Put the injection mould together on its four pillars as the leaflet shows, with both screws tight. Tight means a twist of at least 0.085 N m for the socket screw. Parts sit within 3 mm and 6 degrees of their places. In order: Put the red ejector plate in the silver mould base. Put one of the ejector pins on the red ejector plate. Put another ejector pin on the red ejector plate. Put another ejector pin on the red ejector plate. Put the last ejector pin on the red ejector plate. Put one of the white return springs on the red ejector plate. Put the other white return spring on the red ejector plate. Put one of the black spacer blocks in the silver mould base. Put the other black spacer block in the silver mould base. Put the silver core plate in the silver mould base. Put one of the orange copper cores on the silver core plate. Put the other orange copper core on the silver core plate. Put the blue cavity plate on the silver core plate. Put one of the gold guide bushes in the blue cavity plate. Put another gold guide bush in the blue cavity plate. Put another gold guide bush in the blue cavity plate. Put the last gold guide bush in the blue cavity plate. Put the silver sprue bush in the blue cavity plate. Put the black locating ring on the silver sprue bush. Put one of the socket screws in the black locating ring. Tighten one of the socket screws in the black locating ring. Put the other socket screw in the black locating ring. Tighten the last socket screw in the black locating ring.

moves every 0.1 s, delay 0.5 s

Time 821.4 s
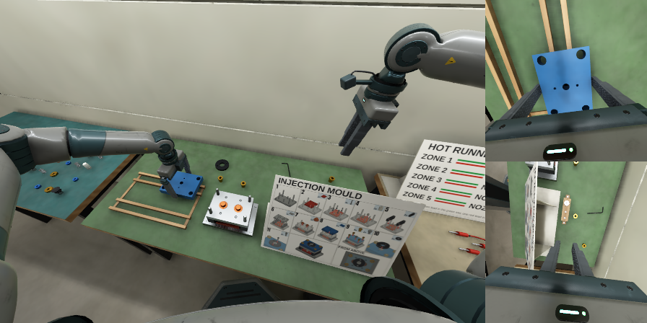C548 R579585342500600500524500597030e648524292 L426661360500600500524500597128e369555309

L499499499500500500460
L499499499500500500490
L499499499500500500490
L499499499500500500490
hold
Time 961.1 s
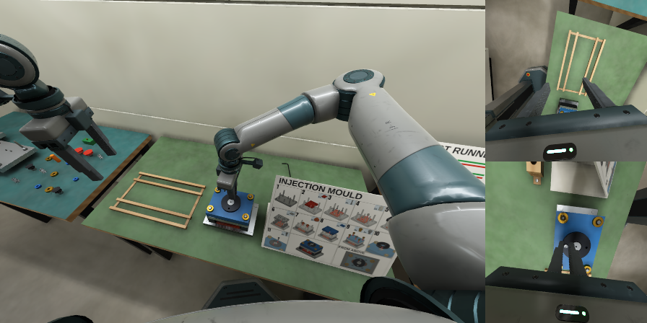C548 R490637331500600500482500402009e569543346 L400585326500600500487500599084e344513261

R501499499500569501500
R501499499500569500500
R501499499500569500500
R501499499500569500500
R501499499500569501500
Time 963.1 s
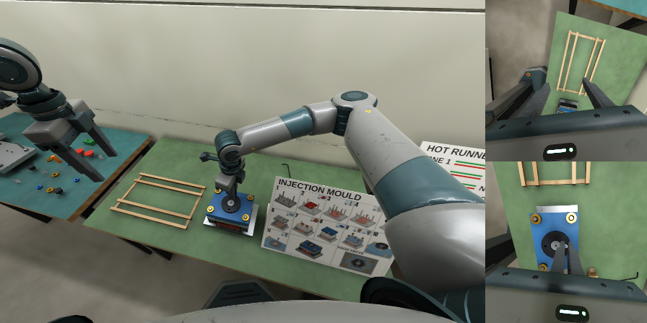C548 R490638331500600500559500581008e572555345 L400587325500600500487500599084e344513262

R501498499500570500500e501511498
R501498499500570500500
R501498499500569500500e500510498
R501499499500553500500
R501499499500531500500
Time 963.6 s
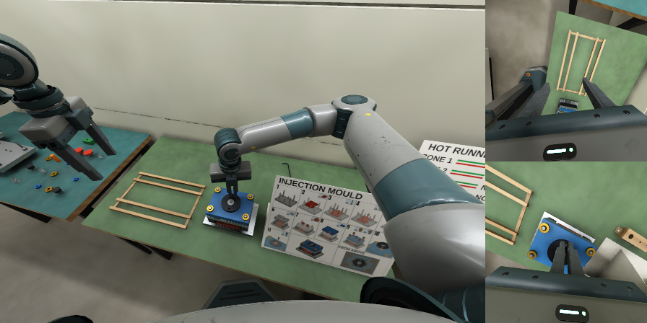C548 R490637331500600500600500490008e573559345 L400585325500600500487500599084e344513261

hold
hold
hold
hold
hold
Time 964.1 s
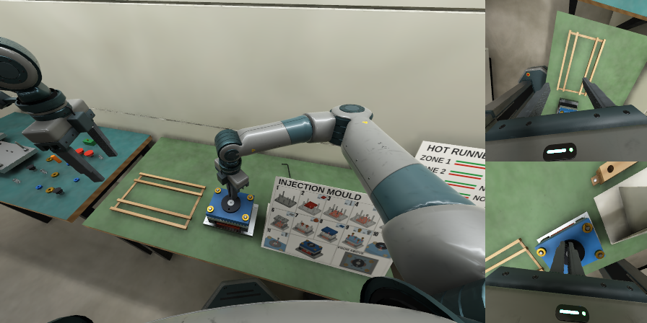C548 R490638331500600500556500417008e573564344 L400586325500600500487500599084e344513262

hold
R501500499
hold
hold
R501500499500500500510
R501500499500500500508
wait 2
R501497499
R502490499
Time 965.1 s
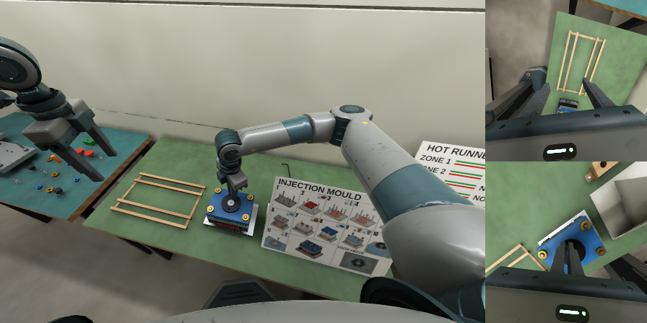C548 R490638331500600500554500416009e573564344 L400586326500600500487500599084e344513262

R505480502501498500500
R515469511501495500500
R526462521500491500500
R536459529500488500500
R542458531500486500505e542469492
R546458527500485500500e546470489
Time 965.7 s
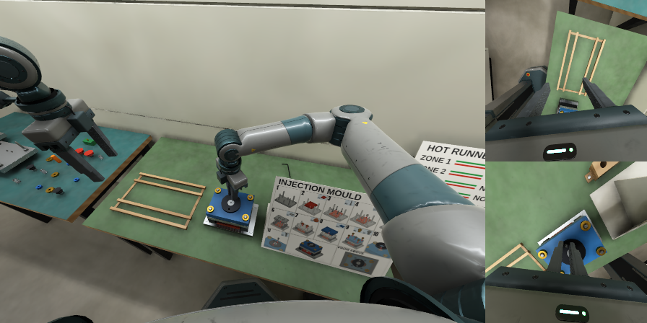C548 R490637331500600499554499416016e574562344 L400586326500600500487500599084e344513262

R549457519500485500500e547472485 Le501499501
R553459509500485500500e551475481
R557466501500485500500
R561482496500484500500
R564500494500483499500
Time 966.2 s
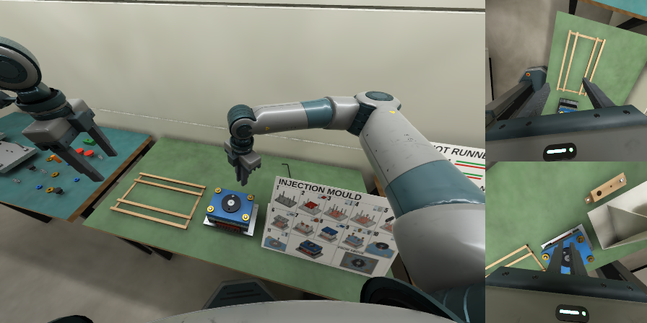C548 R501623340500600500565500424020e585553343 L400586326500600500487500599084e344513262

R564518494500483499500
R562528495500484499500
R561533495500484499500 L501499499
R559534494500484499500
R557535494500485500500e542514459
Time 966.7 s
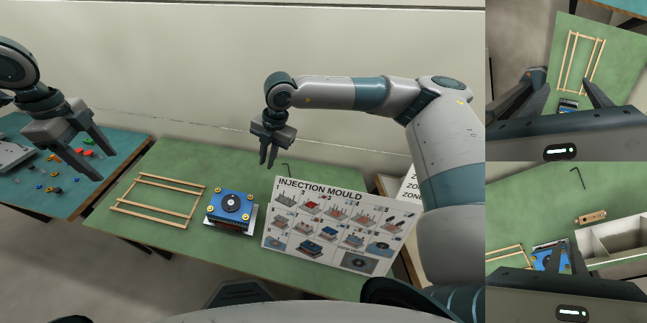C548 R526607345499600500582501443021e613543331 L400586325500600500487500599084e344512261

R551536495500486500500
R538537497500490500500
R523538497
R510539498
R503540499
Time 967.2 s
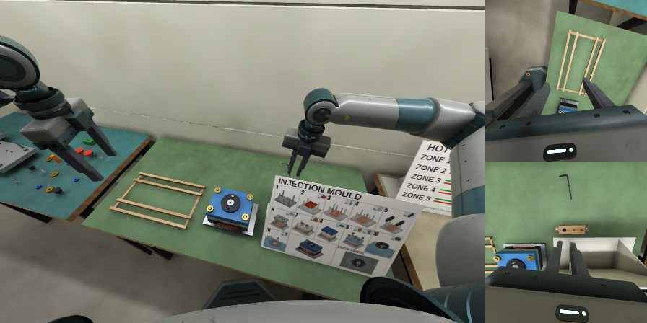C548 R550618343500600500593500463021e631550318 L400586326500600500487500599084e343512261

R500540499
R500539499
R500533499
R501525499e495509503
R500514499
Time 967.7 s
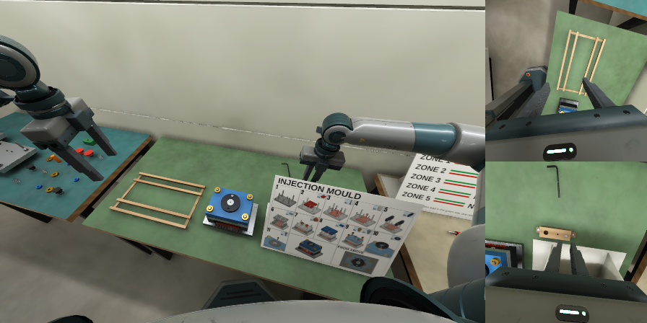C548 R565634342499600500597501476021e641556306 L400586326500600500487500599084e343512262

hold
hold
hold
hold
hold
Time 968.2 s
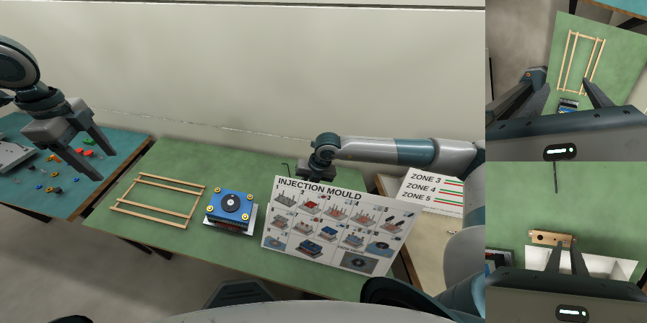C548 R565650342500600500597500476021e640564307 L400586326500600500487500599084e343512262

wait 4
R499506499
R498512500500499500500
R498516499
R499515500
R500511499
hold
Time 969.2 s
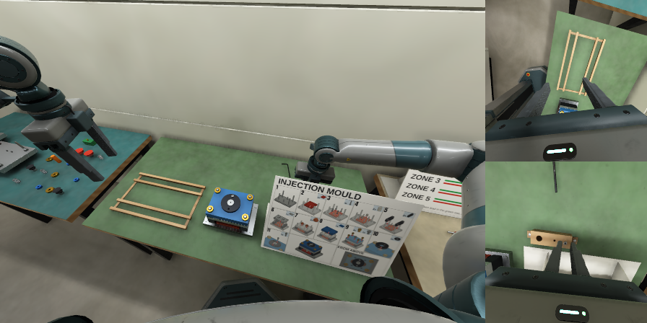C548 R565652342500600500597500476021e640564307 L400586326500600500487500599084e343513262

hold
hold
R500499499500500500479
hold
hold
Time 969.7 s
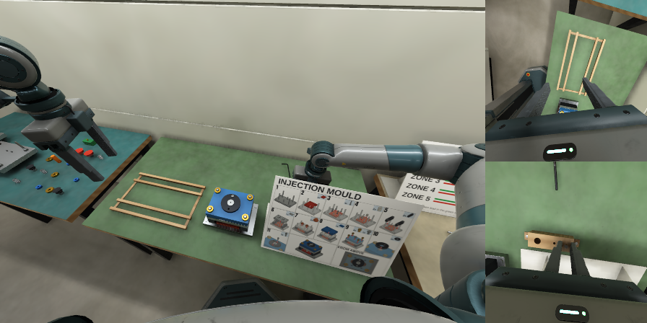C548 R564658342500600500597500476021e638567308 L400586326500600500487500599084e343513262

hold
hold
hold
hold
hold
R500499499
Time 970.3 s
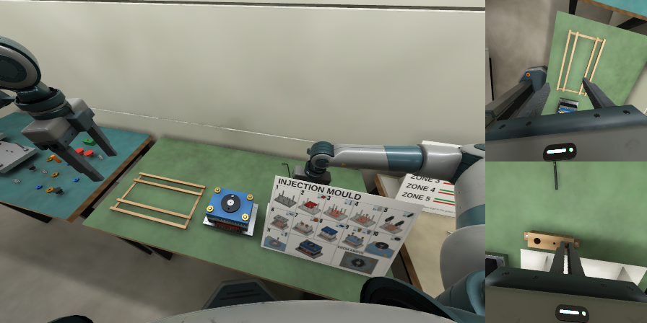C548 R564658342500600500597500476008e638567308 L400586326500600500487500599084e343513262

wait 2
R500491499
R500481499
R500463499
R500448499
R500437499e505471500
R499435499e501470503
R496445501500496499500e498475506
R493458504500490499500e493481510
R488474507500479499500
R484485510499469500500
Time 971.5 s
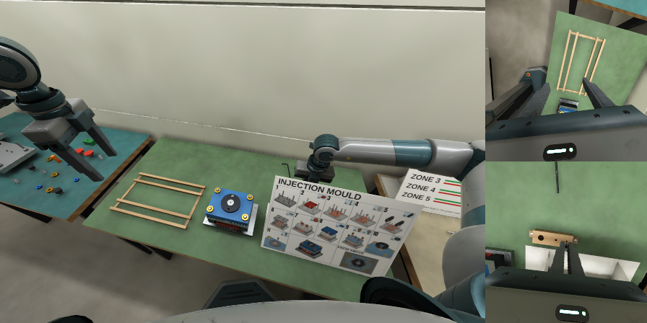C548 R564648342499600500597501476008e640563307 L400586326500600500487500599084e343513261

R480493512499462500500
R479497514500459500500
R477499514501458500500
R477499514501458500500e480497520
R477499514500459500500
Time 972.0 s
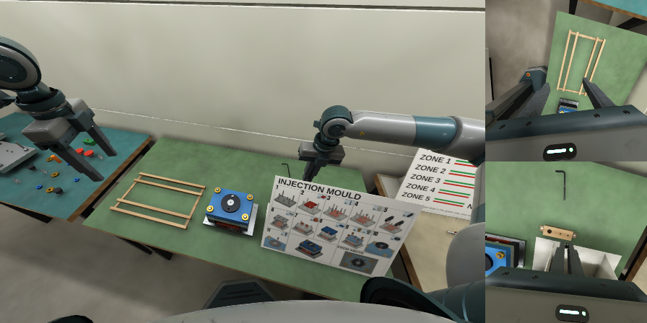C548 R561626344500600500600500492008e638552311 L400586326500600500487500599084e344513262

R478499514500459500500
R477499514500459501500
R477499513501458501500
R478499510501458501500
R478499507501458500500
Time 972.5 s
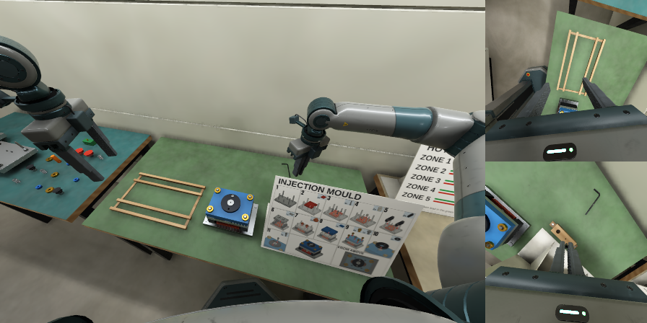C548 R552624350500600500586500551008e629551319 L400586326500600500487500599084e344513261

R478499503500459500500
R478499499500459500500e478498514
R478499495500459500500e481498512
R478500491500458500500e483496511
R479500487500458500500
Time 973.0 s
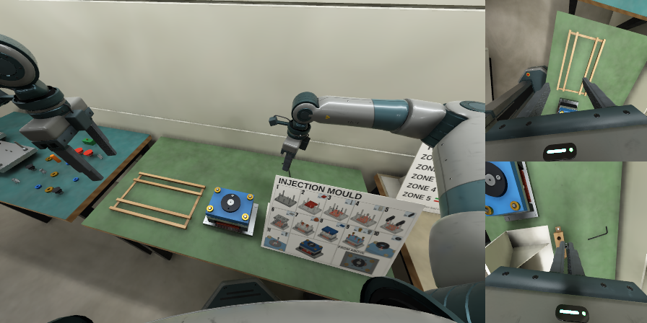C548 R543624355500600500545500589008e622551325 L400585326500600500487500599084e344512261

R479499484500458500500
R480498483500459500500
R479499482500459500500
R479500482500459500500
R480500482500461500500
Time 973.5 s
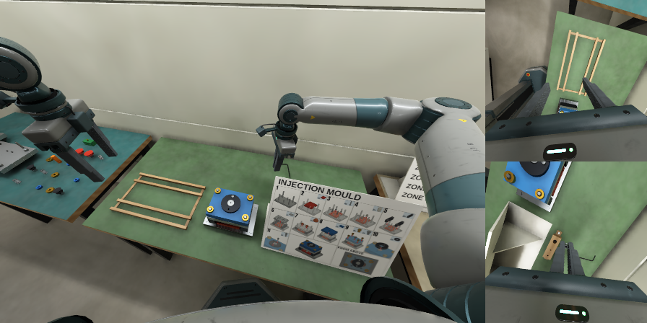C548 R532625355500600500478500598008e612551332 L400586325500600500487500599084e344513261

R487500487500473500500
R494499492499486500500
hold
hold
hold
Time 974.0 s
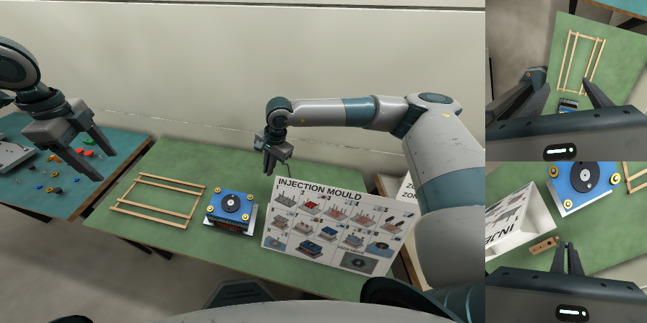C548 R523625349500600500429500570008e607551335 L400586325500600500487500599084e344513261

hold
hold
hold
R502499499
hold
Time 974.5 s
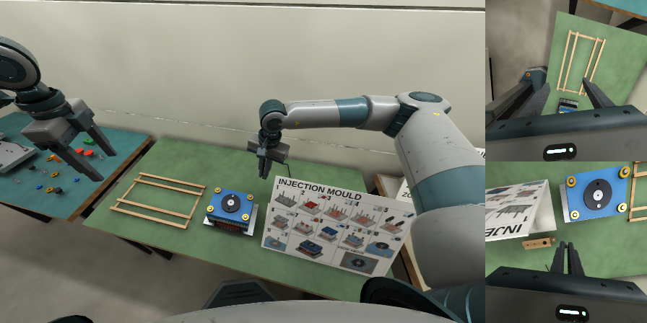C548 R520625345500600499414501551008e604551336 L400586325500600500487500599084e344513261

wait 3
R493500493501486500500
R486500487501472500500
R480500482500461500500e480497509
R479499482500459500500
R479499482500458500500
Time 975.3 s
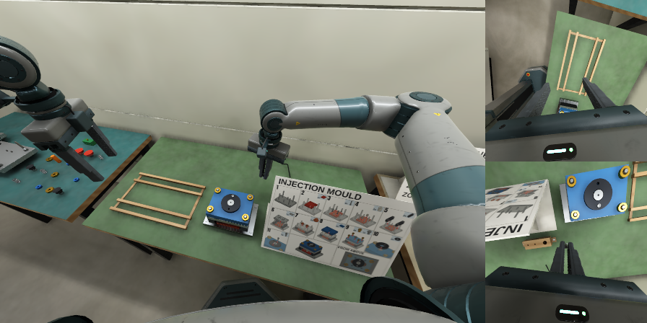C548 R520625345500600499414501551008e604551336 L400586325500600500487500599084e344513261

R480499481500458500500
R480499481500459500500
R480500481499459500500
R479500482499459501500
R479501482500458501500e476499506
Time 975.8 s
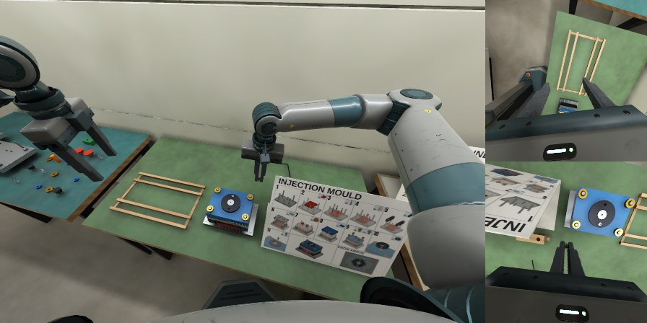C548 R513624340500600500400500509008e597550339 L400585325500600500487500599084e344512261

R479501482500458501500 Le501499504
R480502481500459500500
R480504481500459500500
R480502482500459500500
R480502482500458500500
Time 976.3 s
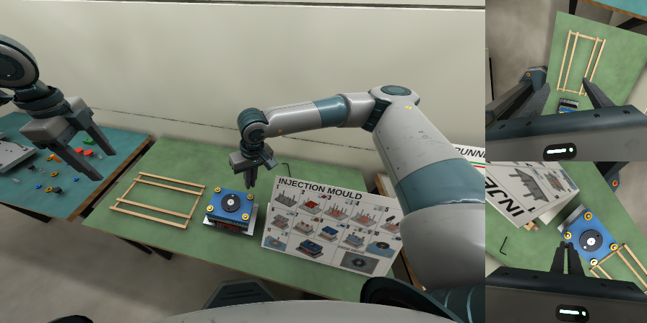C548 R504624333500600500414500449008e587550342 L400585325500600500487500599084e344512261

R480503481500459500500e472499504
R480503481500459501500e472498503
R481504483500461501500
R486508487500470501500
R492510492500482500500
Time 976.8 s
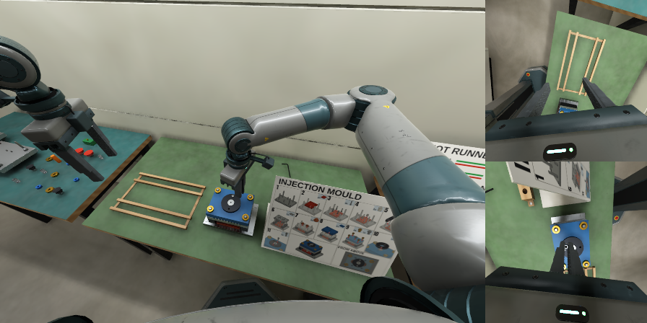C548 R496626326500600500455500411008e578551345 L400586325500600500487500599084e344513261

R497509495
hold
hold
hold
hold
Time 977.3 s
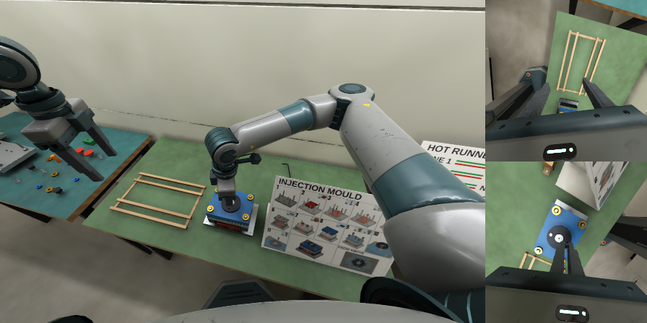C548 R487628319500600500513500401008e567551346 L400586325500600500487500599084e344513262

hold
hold
R501499499501499500500
hold
hold
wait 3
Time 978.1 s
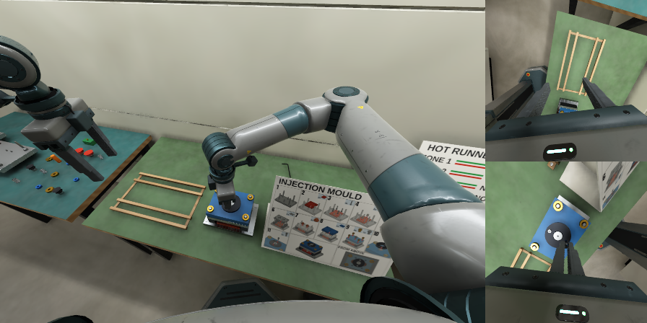C548 R486630318500600500519499402008e565552346 L400586326500600500487500599084e344513262

R502504500
R503508501
R504511501
R503510500500500501500
R502508500
R502506499
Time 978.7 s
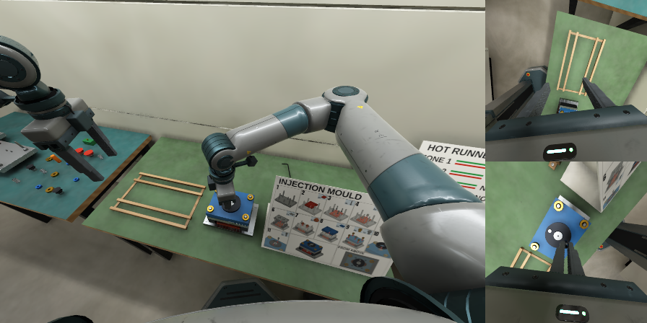C548 R486631318500600500520500402008e565552346 L400586326500600500487500599084e344513262

hold
R501501499
hold
hold
hold
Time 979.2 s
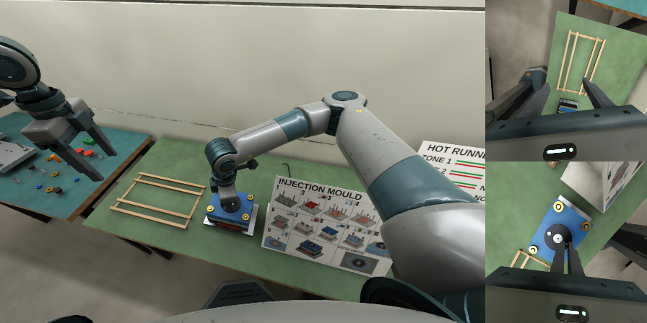C548 R487635318500600500520500402008e566555346 L400586325500600500487500599084e344513262

R501502499
R501504499
R501505499
R501505499
hold
hold
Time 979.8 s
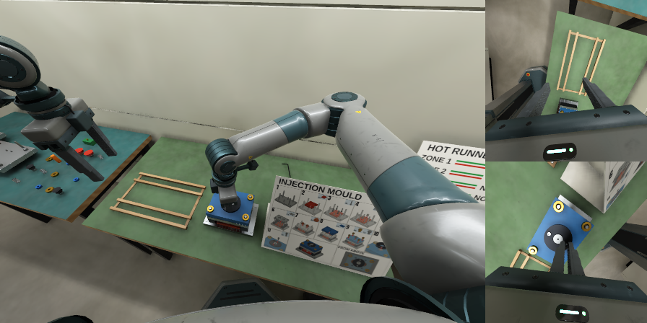C548 R487636318500600500520500402008e566556346 L400586326500600500487500599084e344513262

hold
R501502499500524500500
R501502499499547500500
R501502499500564500500
R501502499500569500500
R501502499500570500500
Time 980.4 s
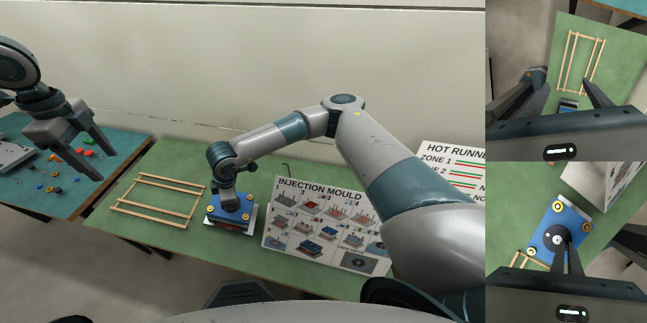C548 R487637318500600500520500402008e566557346 L400586326500600500487500599084e344513262

R501502499500571501500
R501502499500570501500
R501501499500570501500
R501501499499570501500
R501501499499570501500
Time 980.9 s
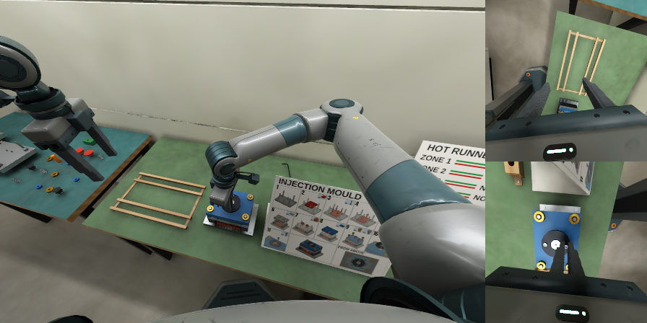C548 R487637318500600500458500409008e566561346 L400586326500600500487500599084e344513262

R501501499500571500500e502515497
R502501499500572500500
R502501499500573500500
R501501499500574500500
R501501499500574500500
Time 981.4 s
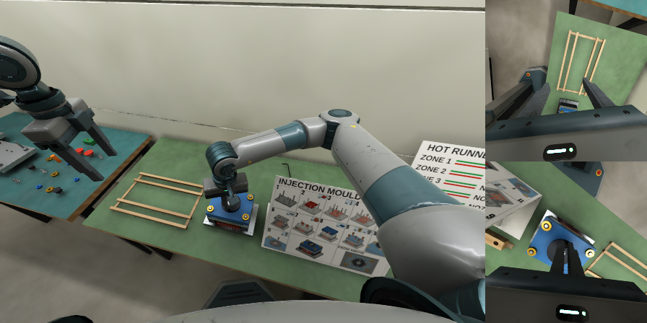C548 R487637318500600500400500491008e567568344 L400586326500600500487500599084e344513262

R501501499500574500500
R501501499499574500500
R501501499499574501500
R501501499500574500500
R501501499500574500500
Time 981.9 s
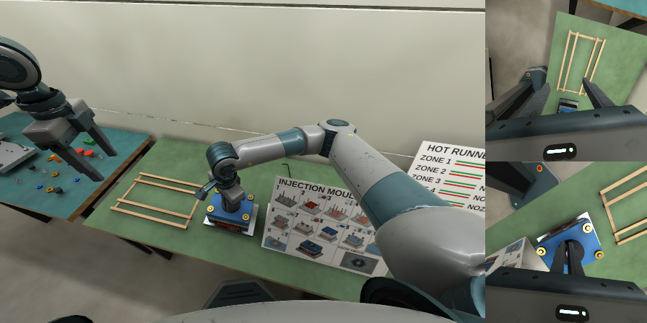C548 R487638318500600500454500589008e567577342 L400586326500600500487500599084e344513262

R501501499500574500500
R501501499500574500500
R502501499500573500500
R502501499500573500500
R502501499500574500500
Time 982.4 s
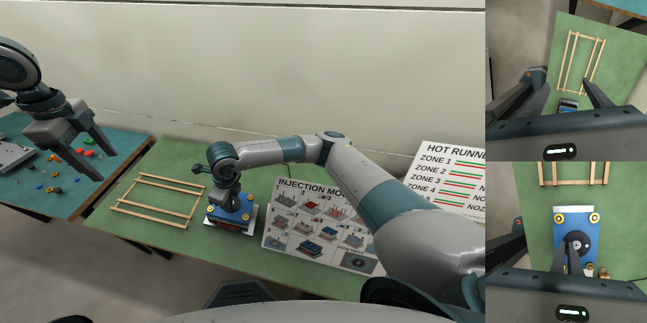C548 R486638318500600500549500587008e567584340 L400586326500600500487500599084e344513262

R501501499500574500500
R501501499500561500500
R502499500500501500500 L502499500
L502498500
hold
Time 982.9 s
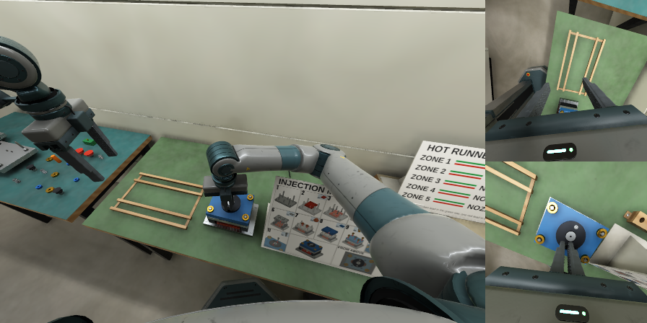C548 R487638318500600500600500496008e566594336 L400586326500600500487500599084e344513262

hold
hold
hold
R501499499e501493504
Re502488506
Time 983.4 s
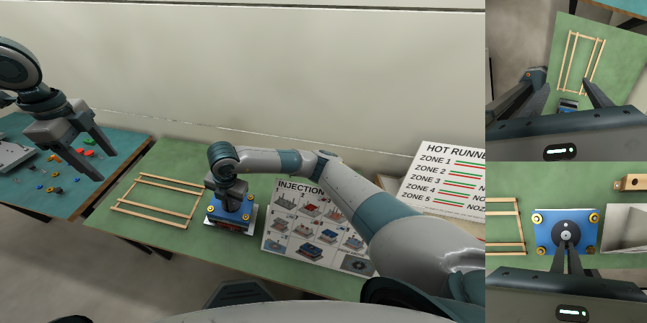C548 R487638319500600500592500461008e566598334 L400586326500600500487500599084e344513262

Re498502499
R502499499500500500500
Re500504498
R501499499e504485507
Re506470514
Re506460517
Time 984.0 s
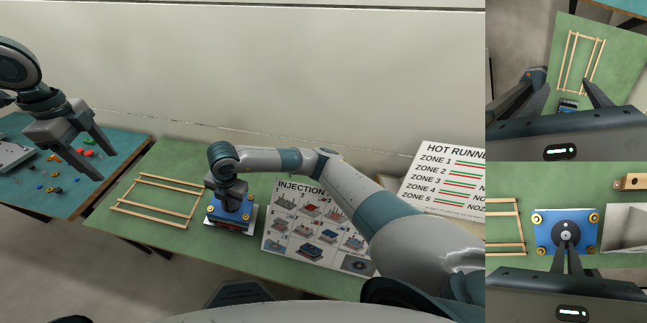C548 R487638318500600500592500460008e565596335 L400586326500600500487500599084e344513262

Re506456517
Re504454516
Re502452515
Re500452513
Re497452511
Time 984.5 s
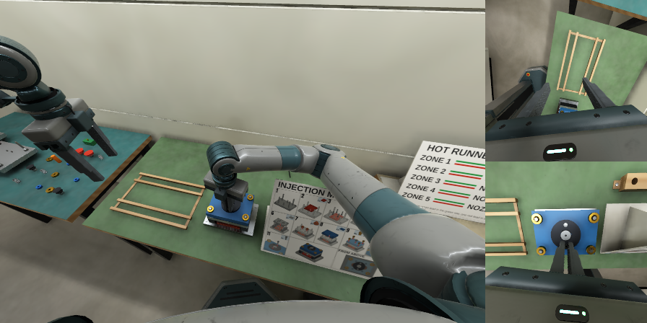C548 R487638318500600500592500461008e566593336 L400586326500600500487500599084e344513262

Re496453509
Re494451508
Re492459505
hold
hold
